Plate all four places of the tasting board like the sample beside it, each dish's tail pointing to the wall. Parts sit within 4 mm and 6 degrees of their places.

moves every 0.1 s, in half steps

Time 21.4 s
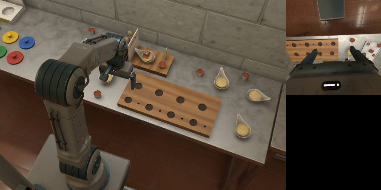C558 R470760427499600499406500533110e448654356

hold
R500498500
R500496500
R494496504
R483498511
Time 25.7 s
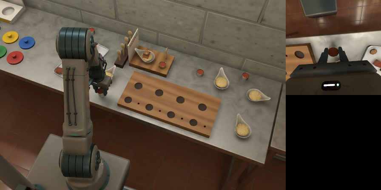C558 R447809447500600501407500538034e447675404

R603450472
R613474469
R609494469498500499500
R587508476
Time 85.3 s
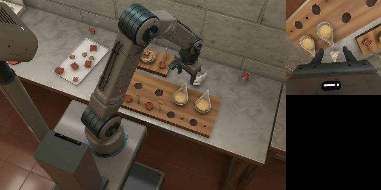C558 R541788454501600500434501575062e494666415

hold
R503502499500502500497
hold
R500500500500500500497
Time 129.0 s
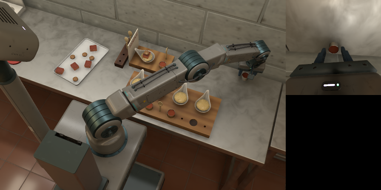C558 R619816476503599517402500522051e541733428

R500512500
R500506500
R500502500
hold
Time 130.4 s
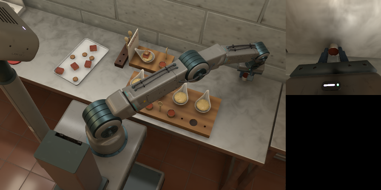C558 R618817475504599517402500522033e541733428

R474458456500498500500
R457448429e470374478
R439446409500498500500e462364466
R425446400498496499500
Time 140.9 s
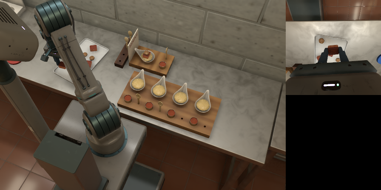C558 R402797478499600501405499531034e428672430

R611460447498504499500
R618482450
R619494454498504499500
R622498458
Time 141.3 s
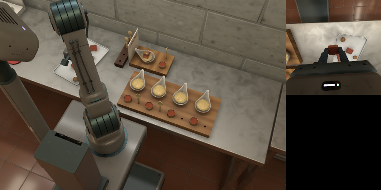C558 R426794468499600500406499534034e442663421

R622500462501502498500
R624500469501504498500
R624500473
R626500479498504499500
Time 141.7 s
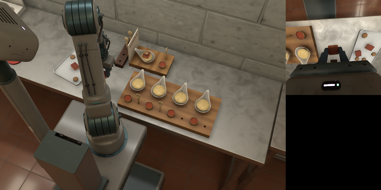C558 R453793461500600500406499535034e453659416

R626500481
R624502486499502497500
R620504491499502497500
R603514495
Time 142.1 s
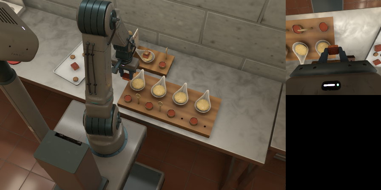C558 R478794459500600500407500537034e464659415

R580526499500502500500
R551528501
R528526500501502498500
R511516500
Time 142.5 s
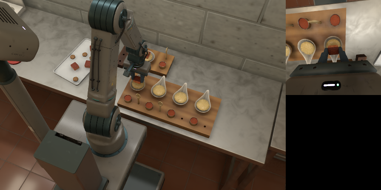C558 R488800459500600500408500538034e471662421

R504508501
hold
hold
hold
R500508500500502500500
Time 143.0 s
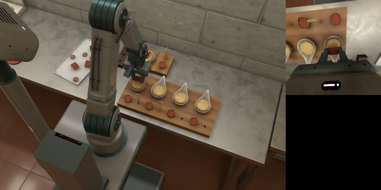C558 R488801459500600500408500538034e471663422

R500514500500504500500
R501516503
R499514502
R500510500
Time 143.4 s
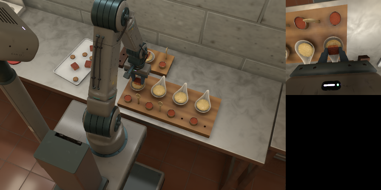C558 R488804459500600500408500540034e472665425

R500506500
hold
R500504500
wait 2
R500504500500500500514
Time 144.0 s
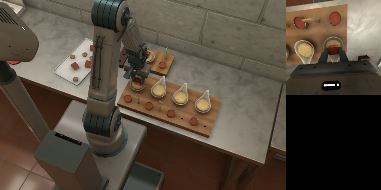C558 R488804459500600500408500540034e473665426

hold
hold
hold
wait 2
R500492500
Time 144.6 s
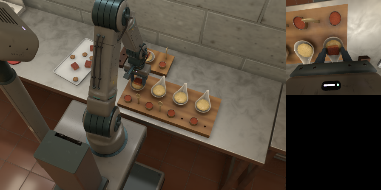C558 R488805459500600500408500540048e473665426

R501482498
R500470500
R495462502500502500500
R477468508500504500500
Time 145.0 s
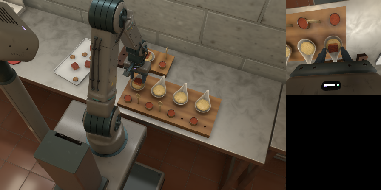C558 R488799459500600500408500540048e470662421

R455480517500508500500
R426492531500512500500
R400498542500516500504
R383500547499518502500
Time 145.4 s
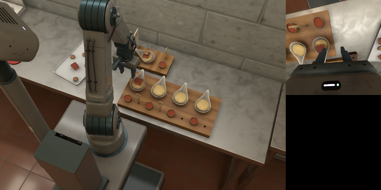C558 R473796465500600500412500548050e462662421

R379500547499518502500
R380500548500518500500e432514521
R380502550502520501500e429518522
R378510549501520503500
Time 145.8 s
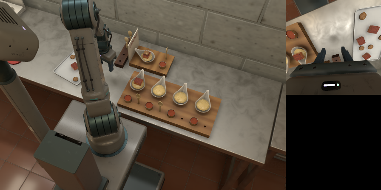C558 R448796476501600500420501560052e448665426

R380520548499520502500
R380532548500518500500
R384540545502518501500
R399542540501516503500
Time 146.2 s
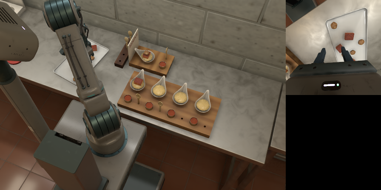C558 R422803485501600499429501571052e432673434

R418540534501514503500
R441532524502510501500
R464522514
R484512507
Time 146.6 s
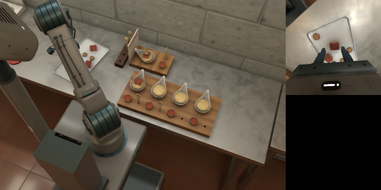C558 R408810491501600500435501576052e423681439

hold
R499502502
hold
hold
hold
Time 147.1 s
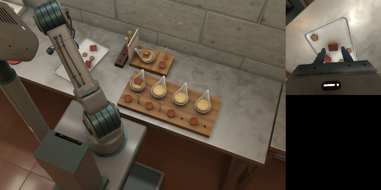C558 R408811491500600500434500576052e422682439

R501504498
R502512501
R502520501
R499526502
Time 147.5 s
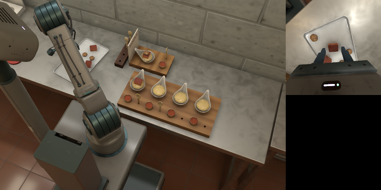C558 R408813491500600500434500575052e422683441

R500524500
R500520500
R502512501
hold
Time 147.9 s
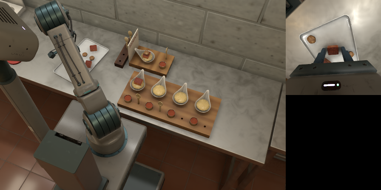C558 R408817492500600500434500576052e421686443

hold
R501500498500500500481
hold
hold
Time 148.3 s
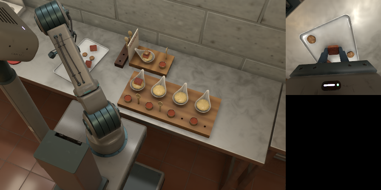C558 R408817491500600500434500576035e421686443

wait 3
R500492500
R505480498
R523452490500496500500
R546426481500494500500
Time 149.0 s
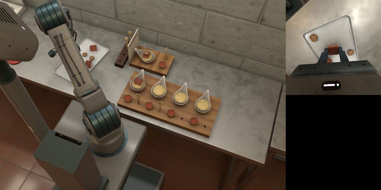C558 R410813491500600500434500575035e423682440

R579408469500490500500
R604406459500488500500
R617416453498486499500
R623434449498484499500
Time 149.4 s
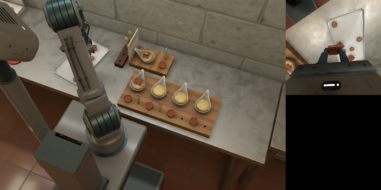C558 R430793483500600500428500569035e439667427

R625458450498484499500
R625480450498484499500
R625494450498484499500
R623498449499486497500
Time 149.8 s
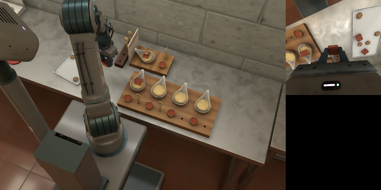C558 R456788472499600500420500560035e453660417

R623500449499486497500
R622500451500484500500
R624500452500484500500
R623500449499484497500
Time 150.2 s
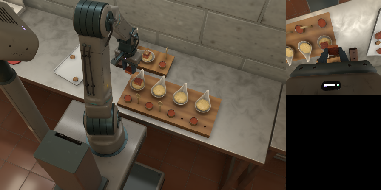C558 R482787462499600500414499550035e463658412

R618510450499486497500
R612522456498486499500
R596538463498488499500
R576546472501490498500
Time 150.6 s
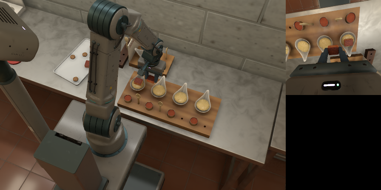C558 R506792452499600500409499541035e474660415

R547546480501494498500
R526538489
R510524495498498499500
R503510499
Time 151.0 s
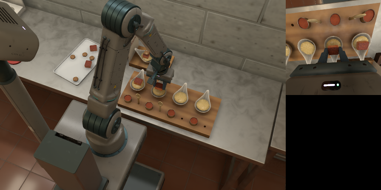C558 R513800449500600500408500538035e481664420

hold
hold
hold
R499508502
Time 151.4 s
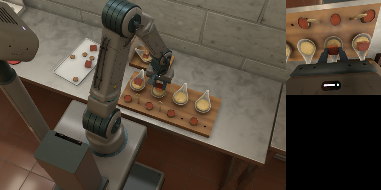C558 R513800449500600500408500538035e481664421

R498514499
R500516500
R500512500
R500510500
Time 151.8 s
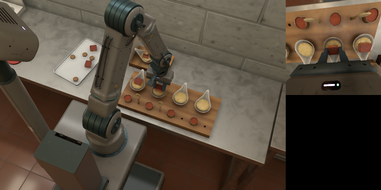C558 R512804449500600499408500538035e483666423

R500506500
R500504500
hold
hold
R500500500500500500514
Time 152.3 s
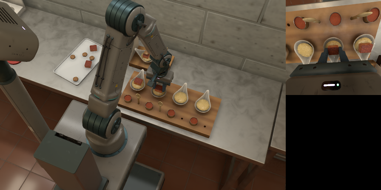C558 R512804449500600500408500538035e484666423

hold
hold
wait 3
R500492500
R500484500
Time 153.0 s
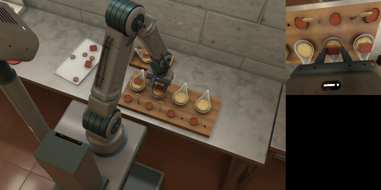C558 R512804449500600500408500538049e483666423

R498470499
R495460502
R479466511500496500500
R457480522500494500500
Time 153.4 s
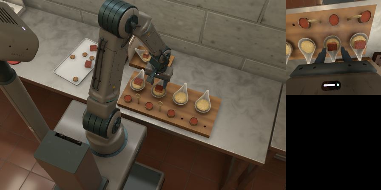C558 R511797450500600500407500537049e478662418

R427492538500490500500e457494507
R406498553500486500500e449498514
R394500562500484500500e450502519
R393500565500482500503e453504522
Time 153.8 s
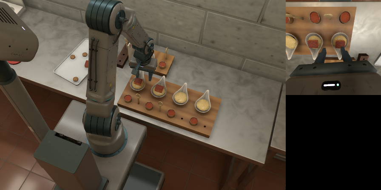C558 R492796460500600500404500528049e468662421

R395500571502482501500e453508527
R396500573502482501500
R399500577499484502500
R402502580499484502500
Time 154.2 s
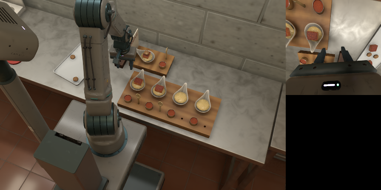C558 R470796476500600500401500516052e458664427

R405508583500482500500
R409514585502482501500
R412524588502482501500
R415532591502484501500
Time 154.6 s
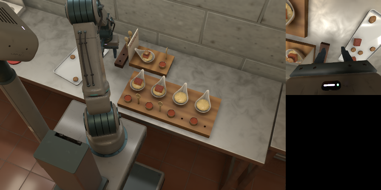C558 R451799494500600500400500503052e449672438

R418536595500484500500
R423538592500484500500
R435534584502484501500
R448530572502488501500
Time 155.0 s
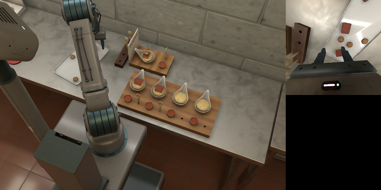C558 R434807513501600499400501491052e442686451

R465522551502492501500
R479516531502494501500
R492508516
hold
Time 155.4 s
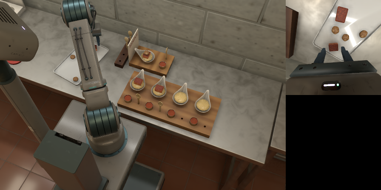C558 R429811521500600500401500486052e439693456

hold
hold
hold
R500500500
R500502500
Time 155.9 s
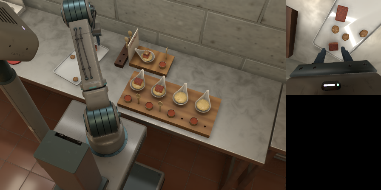C558 R429811521500600500401500486052e439693456

R500508500
R500516500
R501522498
R501524498
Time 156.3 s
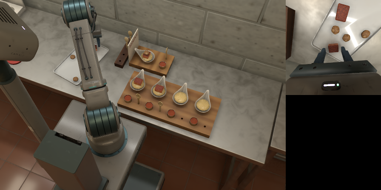C558 R429814521500600500401500486052e439694457

R500522500
R500516500
hold
R501502498
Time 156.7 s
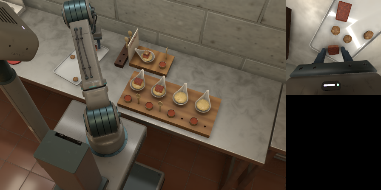C558 R429817521500600500401500486052e439696459

R500500500500500500481
hold
hold
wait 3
R501492498
